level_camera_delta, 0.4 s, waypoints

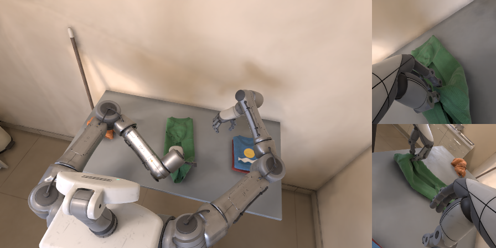R 212 961 718, 0 100 0, -100 0 -4, 53, tips 13 16 134, 25 85 135, 7 86 135, -11 86 132. L -24 1024 556, 0 100 -3, 0 -3 -100, 0, tips 19 -50 131, 32 -58 135, 6 -58 135, -11 -53 131. Base. Camera 1104, 1 79 62, 100 -1 0

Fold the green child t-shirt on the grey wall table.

R500500500500500500501t500500500i500499500m500499500r500500500 L499460534495500500500t503474486i489520491m500509495r500500500 B500500500
